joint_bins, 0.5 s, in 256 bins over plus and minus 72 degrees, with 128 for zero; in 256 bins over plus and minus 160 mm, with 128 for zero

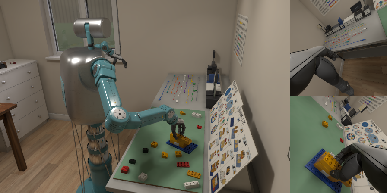R joints -19 60 7 110 59 -44 -12, 389 -423 75, 7 -8 -99, 92 39 4, 26, tips 15 24 124, 24 65 124, 6 65 124. L joints -52 69 67 130 73 -69 22, 348 447 276, 0 0 -100, -100 0 0, 96, tips 15 12 123, 21 -106 124, 4 -106 125. Torso joints 383. Base. Camera -228 -1336 781, 38 84 -39, 90 -43 -3

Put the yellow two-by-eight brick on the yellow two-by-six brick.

125 130 132 132 128 126 131 30 128 123 131 128 131 129 128 130 130 128 127 128 128 128 128 127 255 128 128 128 128 128 128 128 128 128 128 128 128 128
